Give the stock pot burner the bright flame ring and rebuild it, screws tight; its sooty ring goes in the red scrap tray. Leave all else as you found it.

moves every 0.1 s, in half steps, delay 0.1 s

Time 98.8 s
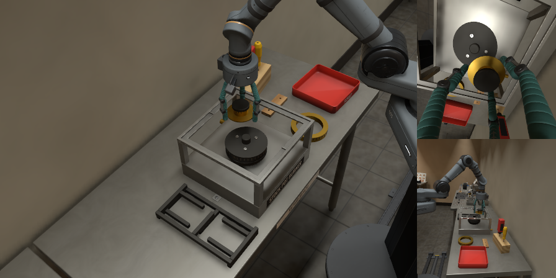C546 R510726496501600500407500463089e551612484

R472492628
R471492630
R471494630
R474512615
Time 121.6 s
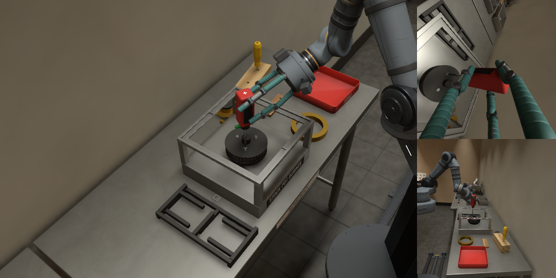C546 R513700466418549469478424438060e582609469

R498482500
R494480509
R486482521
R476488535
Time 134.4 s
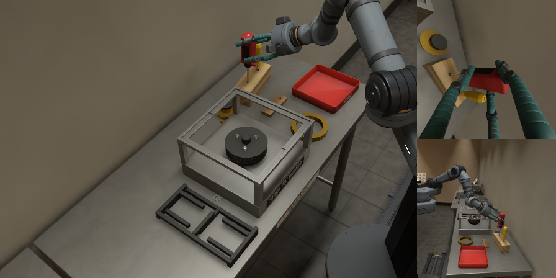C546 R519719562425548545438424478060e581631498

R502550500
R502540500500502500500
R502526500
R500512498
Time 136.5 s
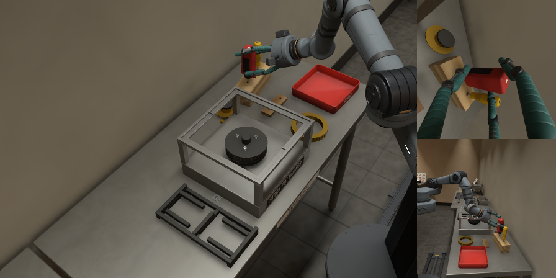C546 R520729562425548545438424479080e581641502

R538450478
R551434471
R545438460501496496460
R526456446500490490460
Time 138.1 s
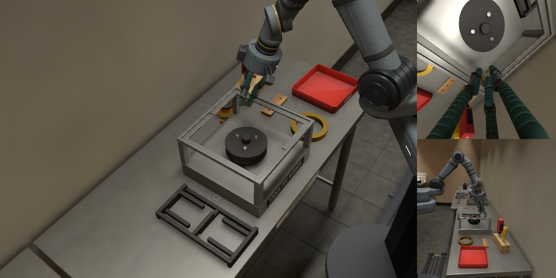C546 R514723499473596502444486418022e563606473

R471538418503468465500
R475544425502472471500
R484540452502482481500
R494530481500490492500
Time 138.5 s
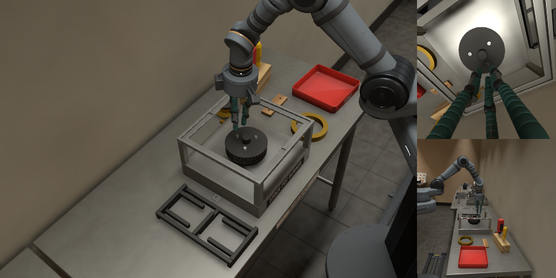C546 R508731483497600500462499407022e548613466

R499518496500496498500
R500508500500498500500
hold
hold
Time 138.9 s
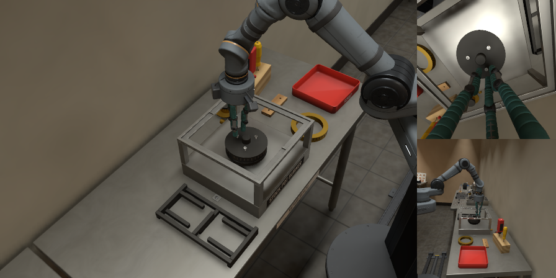C546 R508734482500600500465500406022e544616465

R500500500
hold
hold
hold
hold
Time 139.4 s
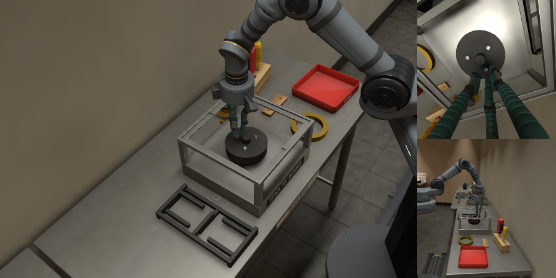C546 R508734482499600500465500406022e544616465

hold
hold
R498500500
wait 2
R500514502
R503528504500500498495
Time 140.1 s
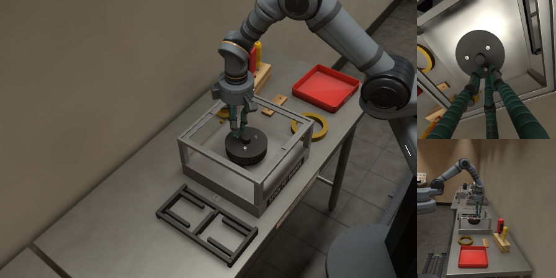C546 R507735482499600500465500406022e544617465

R501530504
R500522502
R500512500
hold
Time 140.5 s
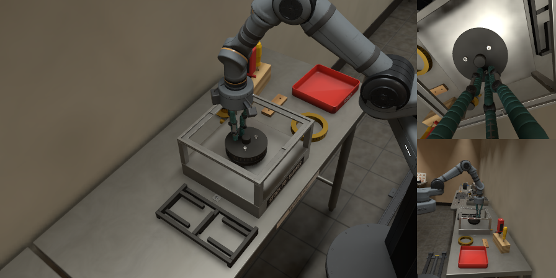C546 R508740483501600500465500406017e541620466

hold
R500500500498500500483
hold
hold
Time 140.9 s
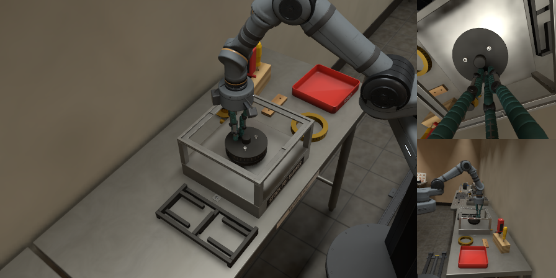C546 R508740482500600499465500406011e541620467

hold
hold
hold
R500500500502498500500
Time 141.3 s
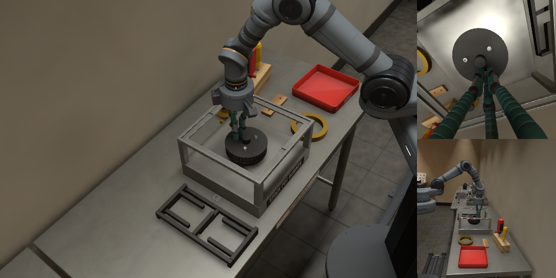C546 R508740482500600499465499406010e541620467

R500498500502484500500
R500498500500470500500
R500500500500462500500
R500500500500460500500
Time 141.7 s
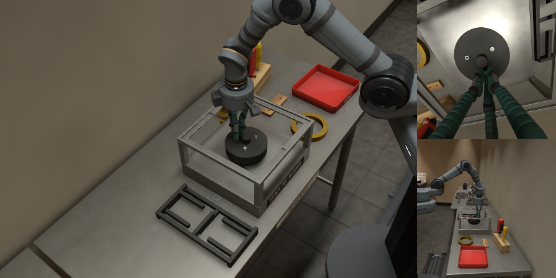C546 R508740482500600500479500402010e541620467

R500498500500460500500
R500496500500462500500
R500496500500468500500
R500494500500476500500
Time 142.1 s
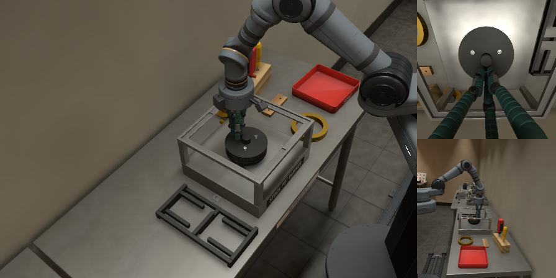C546 R508740482500600500508500400010e541619467

R500486500
R500480500500496500500
R500486500
hold
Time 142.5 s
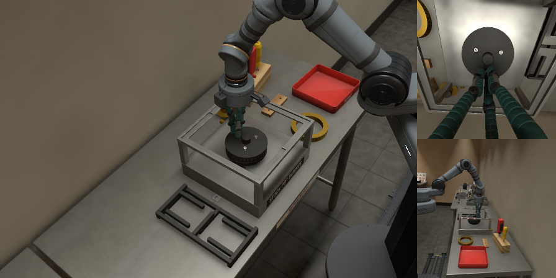C546 R508737482500600500517500401010e542617467

hold
hold
hold
R502474502
R505446507500502500500
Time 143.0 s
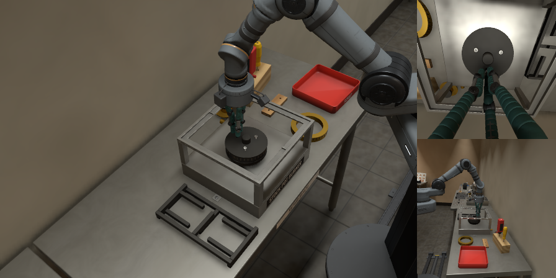C546 R508737482500600500516500401010e542617467

R523426532500504500500
R542422559500506498500
R563444589498508498500
R574474608498510498500
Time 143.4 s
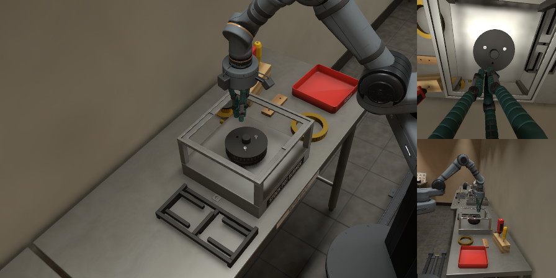C546 R512722489499600500514501401009e551609469

R580498615500512498500
R578510615502512498500
R580514615502514500500
R580514615502514500500
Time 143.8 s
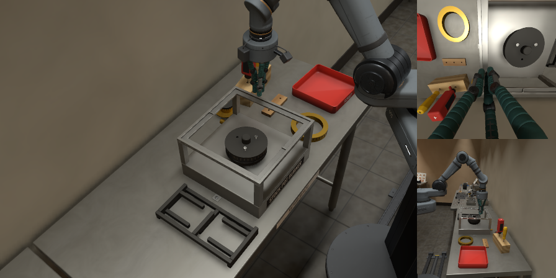C546 R528720512500600499506499400010e561606484

R580518615500514500500
R576526613500512500500
R566546607502512500500
R556570597502512500500
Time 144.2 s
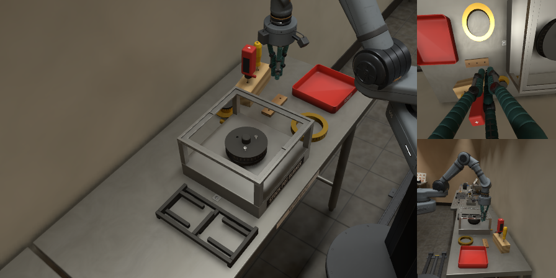C546 R545724536500600499496499400010e569609502

R538598578502512500500
R518616558502510500500
R501620535504508499500
R489608516
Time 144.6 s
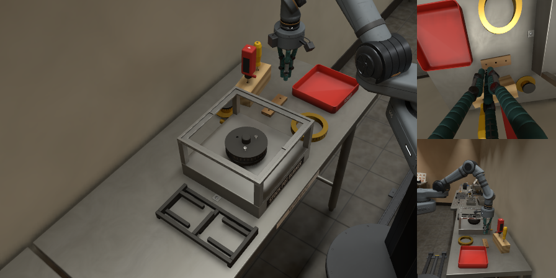C546 R554744553500600498488498401010e570624521

R489578506502502502500
R492548502502502502500
R496526499
R496512499
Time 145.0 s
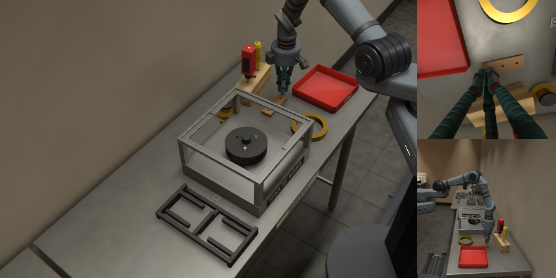C546 R553761556500600499485499401010e567638528

R498504498
hold
hold
hold
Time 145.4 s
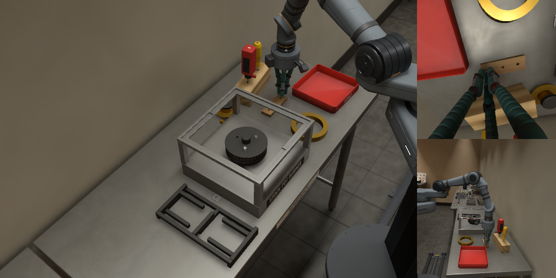C546 R552763556500600500485500401009e566639528

hold
R493500497
R489504496
R491506496
R498508498
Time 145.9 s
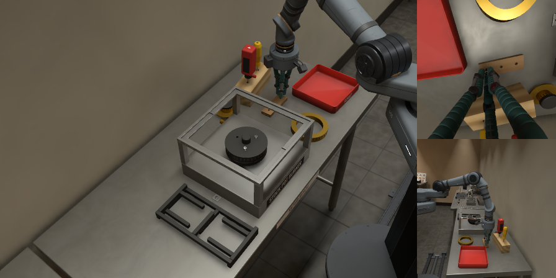C546 R551763555500600500485500401009e566639527

R500510500
R502512500
R500510500
R500510500
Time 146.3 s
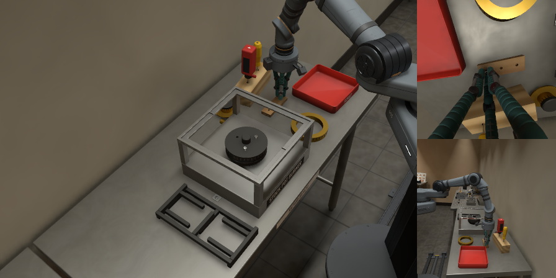C546 R551766555500600500485500401009e565641528

hold
hold
hold
R500500500500498500510
R500500500500498500508
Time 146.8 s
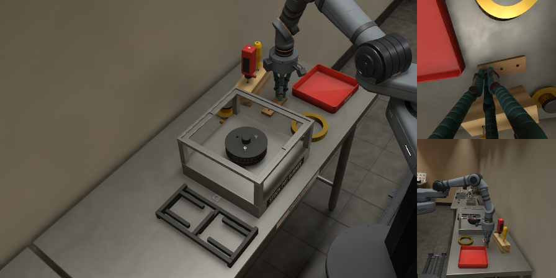C546 R551767555500600500485500401009e565642528

hold
hold
R500496500
R504476497
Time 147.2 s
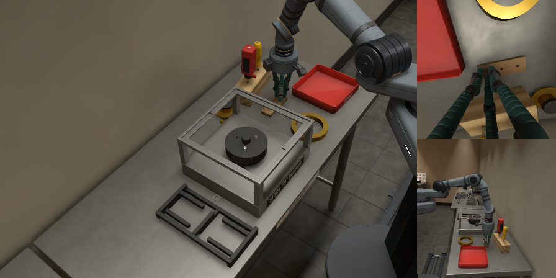C546 R551767555500600500486500401018e565642528

R507450495500502500504
R508416490500504500500
R508390480498504500500
R503380463498504500500
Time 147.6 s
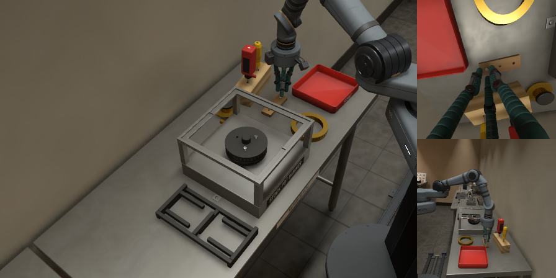C546 R552756554500600500484500401022e567633525

R493386444498506498500
R478402421500508498500
R464422403500508498500
R453446389498508498500
